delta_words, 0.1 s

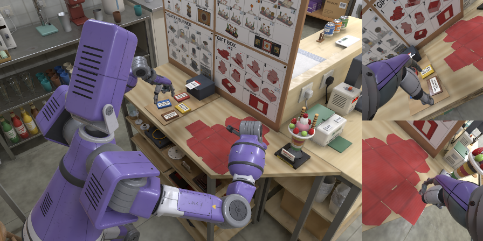R 224 896 757, -18 97 -19, 68 26 69, 0, tips 33 78 95, 29 110 121, 5 40 64, -10 38 59. L -128 808 1096, -5 100 -4, -80 -6 -60, 57, tips 15 2 125, 15 -96 126, 6 -44 75, -10 -40 66. Base. Camera 1800, -4 66 75, 100 6 0

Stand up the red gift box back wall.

R left 1 down 5 open 1t500500500m500499501r500500500 L right 47 down 12 near 17 tipnear 2 tipleft 2 close 14t500490500i500511500m500501500r500500500
